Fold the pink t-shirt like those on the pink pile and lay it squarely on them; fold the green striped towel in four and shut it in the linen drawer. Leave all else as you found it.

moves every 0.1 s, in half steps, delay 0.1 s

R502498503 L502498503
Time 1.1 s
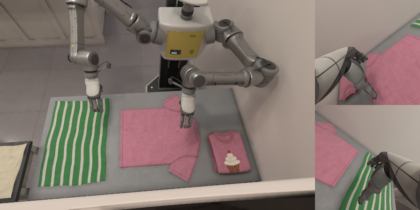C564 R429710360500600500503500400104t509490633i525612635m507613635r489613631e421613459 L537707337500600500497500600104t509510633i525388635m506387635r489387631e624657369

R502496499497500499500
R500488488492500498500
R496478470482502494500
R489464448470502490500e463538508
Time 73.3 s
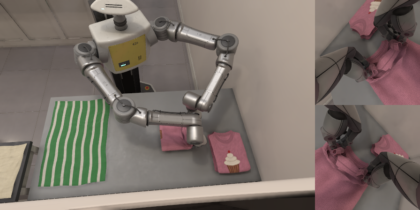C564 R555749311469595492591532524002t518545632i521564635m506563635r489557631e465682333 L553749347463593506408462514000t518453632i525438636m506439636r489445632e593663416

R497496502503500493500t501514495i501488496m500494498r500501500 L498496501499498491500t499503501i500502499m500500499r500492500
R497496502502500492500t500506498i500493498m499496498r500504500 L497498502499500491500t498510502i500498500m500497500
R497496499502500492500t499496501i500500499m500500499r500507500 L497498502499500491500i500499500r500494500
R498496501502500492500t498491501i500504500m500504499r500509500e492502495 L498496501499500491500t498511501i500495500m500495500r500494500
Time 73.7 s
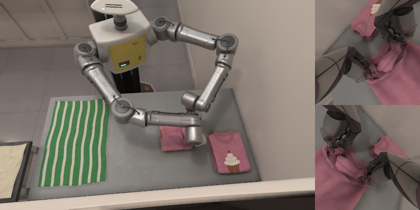C564 R555749311472596493593529524003t517544633i525563636m507563636r489558631e464682332 L553749347467594505407467513004t517458634i525438636m506438635r489439632e592662414

R497498502502500492500i500503500m500502500r500505500 L498496501499500491500t499504501i500498500m500498500r500497500e490492487
R497498502502500492500t499491500i500505500m500505500r500506500 L498496501499500491500t499504500i500496500m500496500r500495500
R496496500502500492500t499497500i500502500m500502500r500502500 L497496499499498491500t500500499i500499500m500499500r500498500
R497498502503500493500t499496500i500505500m500505500r500505500 L498498501499498491500t500503500i500495500m500495500r500495500
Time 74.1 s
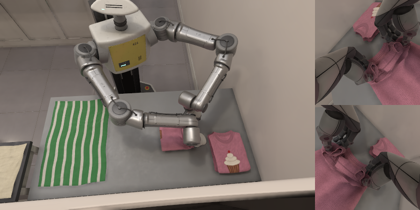C564 R556748311477597494594524525016t516534634i525566635m507566635r489567631e461682330 L553749347473596504405472513017t516467635i525434636m506434636r489434632e590660413

R498496501503500493500t500498500i500503500m500502500r500503500 L498498501499500491500t500501500i500499500m500499500r500499500
R498496501500500493500t499495500i500505500m500505500r500506500 L498496501498500492500t499504500i500496500m500496500r500496500
R497496502500500493500t500497500i500502500m500502500r500503500 L497496502498500492500t500502500i500498500m500498500r500498500
R497496502502500492500t499495500i500505500m500505500r500505500 L497496502498500489500t499505500i500495500m500495500r500495500
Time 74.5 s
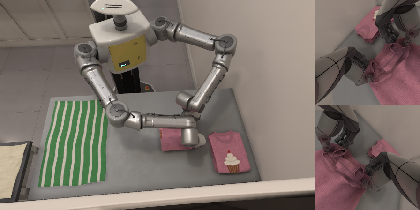C564 R556748311482598495595519525025t515530634i525571635m507571635r489572631e458683328 L554749346478598503403478513022t515469634i525431636m506430636r489430632e589659411

R498498501502500492500t500498500i500502500m500502500r500502500 L498498501499500491500t500501500i500499500m500499500r500499500
R497498499502500492500t499495500i500505500m500505500r500505500 L497498499499498491500t499504500i500496500m500496500r500496500
Rt499494500i500506500m500506500r500506500 L498498501500498493500t499506500i500494500m500494500r500494500
R497496502501500497500r500505500 L498496501500500496500t499507500i500493500m500493500r500493500
